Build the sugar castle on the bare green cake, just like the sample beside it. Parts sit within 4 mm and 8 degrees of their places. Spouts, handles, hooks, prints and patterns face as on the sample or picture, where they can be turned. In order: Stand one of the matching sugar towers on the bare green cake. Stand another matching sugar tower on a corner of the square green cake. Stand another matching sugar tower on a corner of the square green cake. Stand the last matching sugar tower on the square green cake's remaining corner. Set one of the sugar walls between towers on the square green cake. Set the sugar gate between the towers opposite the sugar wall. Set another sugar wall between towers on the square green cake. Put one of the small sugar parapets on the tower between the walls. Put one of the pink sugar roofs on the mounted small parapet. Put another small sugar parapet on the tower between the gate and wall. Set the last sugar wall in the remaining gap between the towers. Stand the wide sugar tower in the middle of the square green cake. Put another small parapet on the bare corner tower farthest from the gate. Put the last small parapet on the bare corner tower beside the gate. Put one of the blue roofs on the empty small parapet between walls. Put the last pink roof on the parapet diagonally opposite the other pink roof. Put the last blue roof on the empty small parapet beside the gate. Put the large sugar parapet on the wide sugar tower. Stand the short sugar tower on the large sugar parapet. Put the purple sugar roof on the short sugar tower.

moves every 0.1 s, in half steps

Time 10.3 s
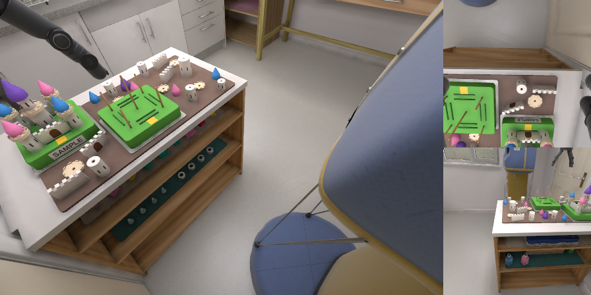C552 R432540308500600500430500428152t500408677i515590678m485590678e501429389

R503498499
R502498501
R502498505500502500500 B500500503
R504498512 B500500506
R505498516500504500500 B500500508
R507498522500504500500 B500500510
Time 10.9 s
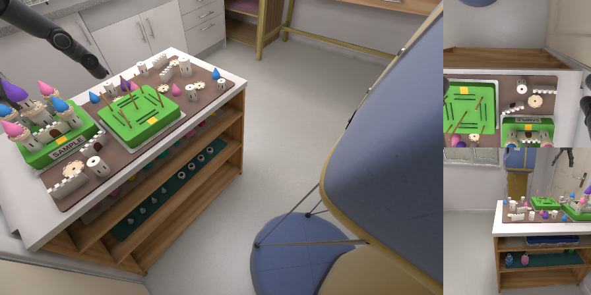C552 R432540308500600500430500429152t500408677i515590678m485590678e501429390

R507498528500506500500 B500500513
R508498532500506500500 B500500516
R508498537500506500500 B500500518
R509498541502508501500 B500500519
R510498546502510501500 B500500520
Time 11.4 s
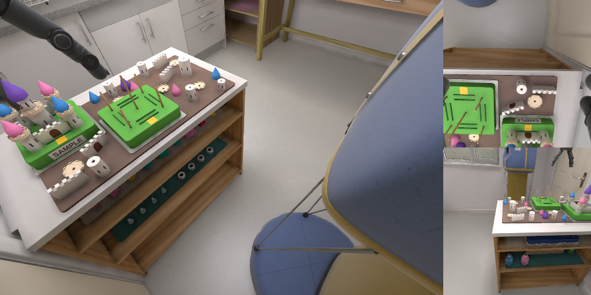C552 R432540308500600500430499429152t500408677i515590678m485590678e498430392

R512498546500508500500 B500500522
R512498551500508500500e522498541 B500500524
R512498551500510500500 B500500524
R511498553500510500500 B500500524
R512498551501510498500 B500500524
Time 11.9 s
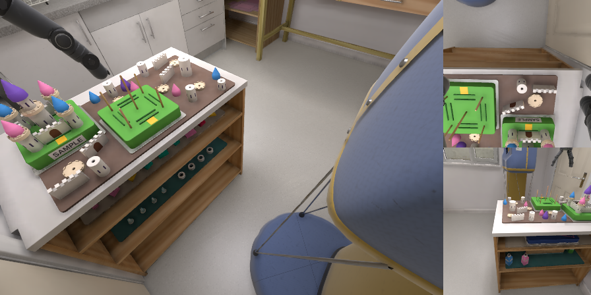C552 R432540308499600499430499429152t500408677i515590678m485590678e494430396

R512498551501510498500 B500500524
R511498548500510500500 B500500524
R512498546502508501500 B500500523
R510498544502508501500 B500500522
R510498539500508500500e518500534 B500500520
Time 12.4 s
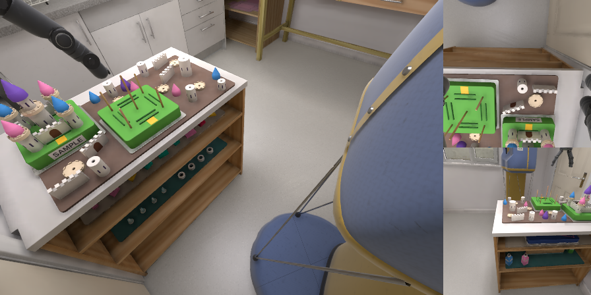C552 R432539308499600500430499429152t500408677i515590678m485590678e489431399

R508498537500508500500 B500500518
R508498532501506498500 B500500516
R507498530501506498500 B500500514
R505498523 B500500512
R505498516502504501500 B500500510
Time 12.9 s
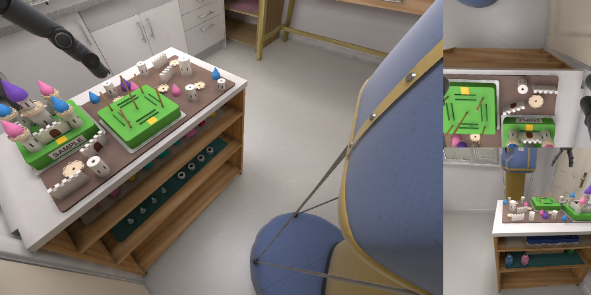C552 R432539308500600499430500429152t500408677i515590678m485590678e486431400

R502498511 B500500507
R502498505500502500500 B500500504
hold
hold
R490494505t500501500i500499500m500499500e506484496
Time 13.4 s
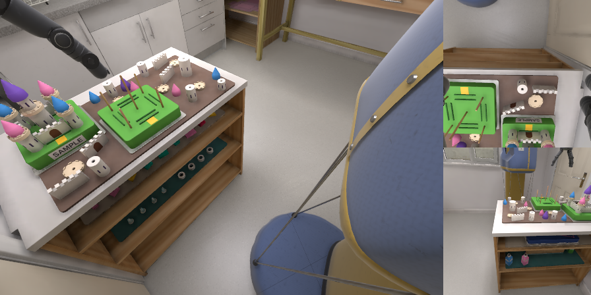C552 R432539308500600499430500429152t500408677i515590678m485590678e486431401

R476492513500498500500t500510500i500490500m500490500e508480494
R457494525500490500500t500512500i500488500m500488500e505490498
R443502537500484500500t500511499i500489499m500489499e498504499
R437516542500478500500t500508499i500490499m500490499e492512499
R440534539500476500500t500506500i500489500m500489500e486522497
